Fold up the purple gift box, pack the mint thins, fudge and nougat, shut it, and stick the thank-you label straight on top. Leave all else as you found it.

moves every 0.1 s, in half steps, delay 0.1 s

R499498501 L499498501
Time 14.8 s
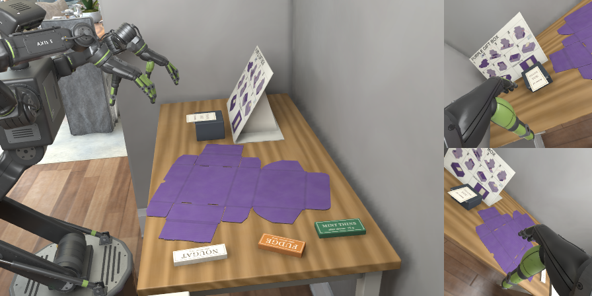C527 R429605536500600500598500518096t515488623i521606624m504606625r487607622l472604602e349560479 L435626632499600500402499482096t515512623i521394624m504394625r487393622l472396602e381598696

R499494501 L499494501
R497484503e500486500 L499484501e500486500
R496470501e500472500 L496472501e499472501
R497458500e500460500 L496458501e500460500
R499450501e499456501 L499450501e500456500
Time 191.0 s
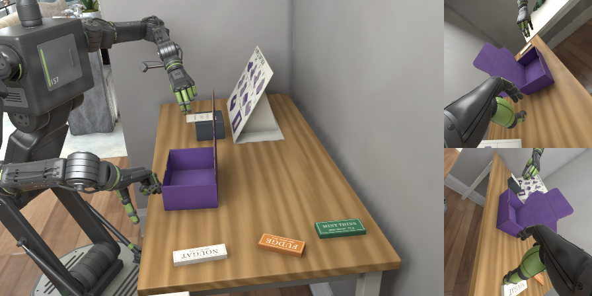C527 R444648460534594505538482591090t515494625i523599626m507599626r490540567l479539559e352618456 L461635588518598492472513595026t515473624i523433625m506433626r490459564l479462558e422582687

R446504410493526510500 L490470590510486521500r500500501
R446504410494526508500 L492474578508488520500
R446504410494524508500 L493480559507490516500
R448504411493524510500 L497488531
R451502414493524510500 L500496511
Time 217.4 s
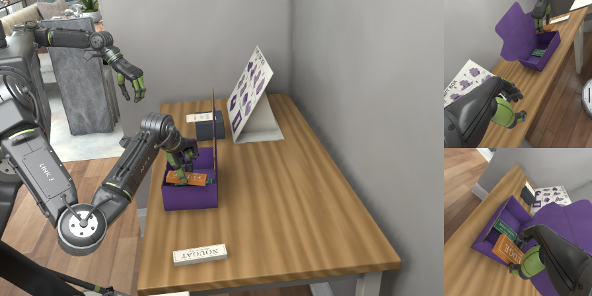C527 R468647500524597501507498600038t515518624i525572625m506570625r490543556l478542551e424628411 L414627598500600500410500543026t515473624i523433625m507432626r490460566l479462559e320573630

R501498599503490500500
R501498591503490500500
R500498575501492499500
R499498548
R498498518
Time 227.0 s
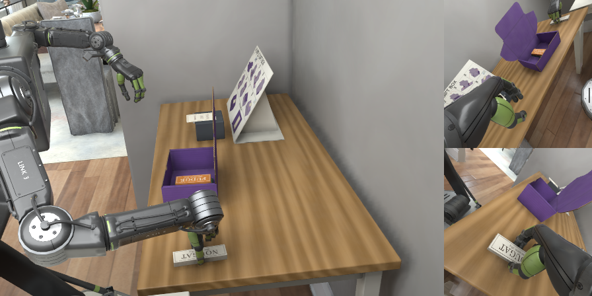C527 R477673445500600500483500599034t515519624i524569625m507569625r490540561l479540555e416618395 L414627598500600500410500543026t515473624i523433625m507432626r490460566l479462559e320573630

R499490499r500501497l500501498
R499480499
R499466501r500501497l500501498
R499452504
R497428511
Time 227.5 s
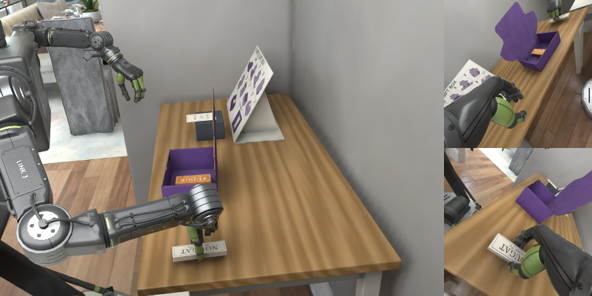C527 R477668445500600500483500599034t516519624i524569625m506569625r490541558l478541553e416617394 L414627598500600500410500543026t515473624i523433625m507432626r490460566l479462559e320573630

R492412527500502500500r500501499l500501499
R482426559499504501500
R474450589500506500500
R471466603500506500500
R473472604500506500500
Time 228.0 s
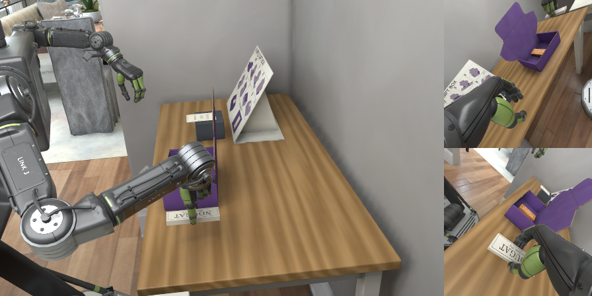C527 R473651460500600500486500599034t516519624i524569625m506569625r490542556l478542551e419613394 L414627598500600500410500543026t515473624i523433625m507432626r490460566l479462559e320573630

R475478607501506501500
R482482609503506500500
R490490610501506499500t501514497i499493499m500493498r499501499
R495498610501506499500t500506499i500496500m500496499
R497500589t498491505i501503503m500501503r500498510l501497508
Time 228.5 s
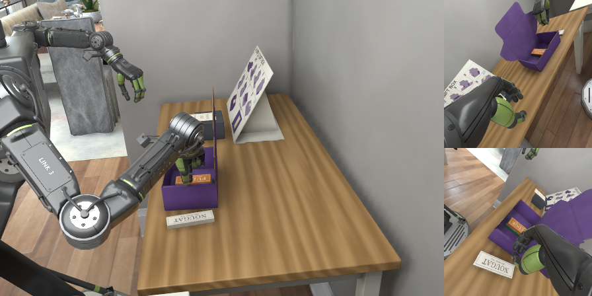C527 R469647489500600500492500600001t517541620i522558623m506557622r490543556l478542551e429621408 L414627598500600500410500543026t515473624i523433625m507432626r490460566l479462559e320573630

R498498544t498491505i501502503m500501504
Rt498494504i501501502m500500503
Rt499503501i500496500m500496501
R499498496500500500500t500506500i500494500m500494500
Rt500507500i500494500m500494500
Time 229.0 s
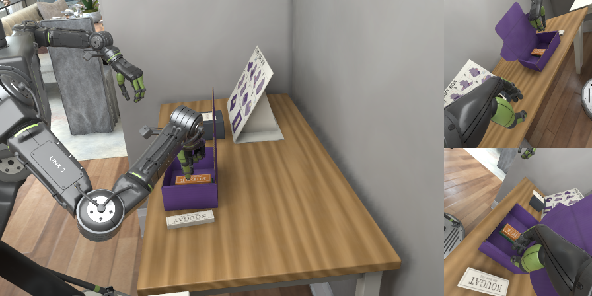C527 R469647498500600500493500600006t515535625i524558625m506556626r490540566l479539559e433624417 L414627598500600500410501543026t515473624i523433625m507432626r490460566l479462559e320573630

R499498496t500492500i500508500m500510500
R499496482503496500500t500478499i500524500m500521499
R499494467503494500500t500468500i501530500m500528500
R499494462503494500500i500524500m500522500
R499494462503494500500i500512499m500516500
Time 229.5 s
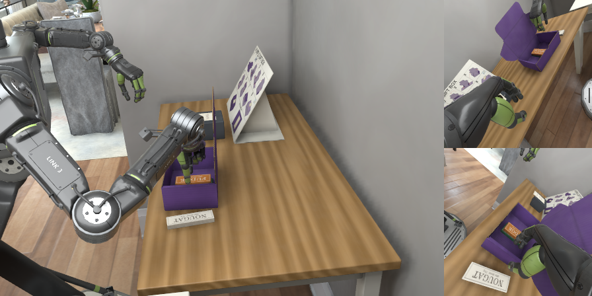C527 R469646494500600501490499599048t515515625i524580626m506576626r490540566l479539559e432623414 L414627599500600500410501543026t515473624i523433625m507432626r490460566l479462559e320573630

R501496463501494501500
R499496465500494500500
R499496465501494499500m500501500
R499500465503494500500
R499508465501494501500
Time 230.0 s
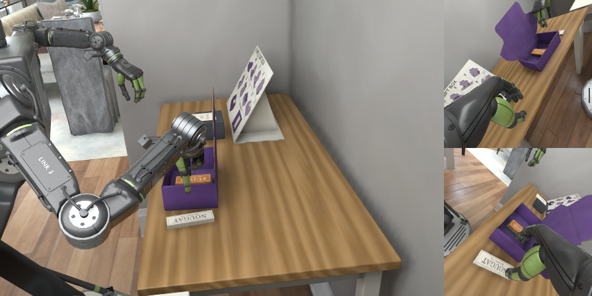C527 R469646484500600503484497599066t515506625i524587625m506588625r490540566l479539559e429620408 L414627598500600500410500543026t515473624i523433625m507432626r490460566l479462559e320573630

R499516470501494501500
R499524482
R499530490
R497528494
R497522497
